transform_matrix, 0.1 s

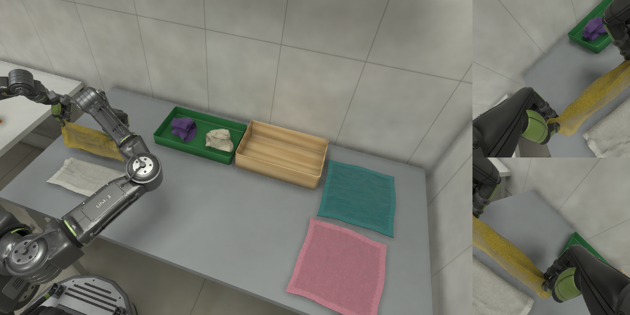R 537 -82 163, -17 0 -98, 98 9 -17, 2, tips 15 29 125, 21 47 124, 2 47 125, -13 47 121, -28 49 109. L 539 124 162, -18 2 -98, -98 11 18, 0, tips 16 -33 124, 21 -48 125, 3 -45 124, -13 -47 122, -28 -49 109. Base. Camera -123 -739 972, 64 18 -74, 31 -95 3
right matrix: -0.089 0.981 -0.173 0.537 0.996 0.090 -0.003 -0.082 0.013 -0.172 -0.985 0.163; gripper: 0.002; thumb: 0.015 0.029 0.125; index: 0.021 0.047 0.124; middle: 0.002 0.047 0.125; ring: -0.013 0.047 0.121; little: -0.028 0.049 0.109
left matrix: -0.113 -0.977 -0.182 0.539 -0.994 0.112 0.017 0.124 0.004 0.183 -0.983 0.162; gripper: 0.000; thumb: 0.016 -0.033 0.124; index: 0.021 -0.048 0.125; middle: 0.003 -0.045 0.124; ring: -0.013 -0.047 0.122; little: -0.028 -0.049 0.109
base: 0.000 0.000 0.000

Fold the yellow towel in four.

right matrix: -0.090 0.981 -0.173 0.537 0.996 0.090 -0.003 -0.082 0.012 -0.173 -0.985 0.163; gripper: 0.000; thumb: 0.019 0.065 0.109; index: 0.019 0.029 0.115; middle: 0.005 0.038 0.120; ring: -0.013 0.047 0.122; little: -0.028 0.050 0.109
left matrix: -0.113 -0.977 -0.183 0.539 -0.994 0.112 0.017 0.124 0.004 0.183 -0.983 0.162; thumb: 0.019 -0.065 0.109; index: 0.018 -0.029 0.115; middle: 0.005 -0.038 0.120; little: -0.028 -0.050 0.109
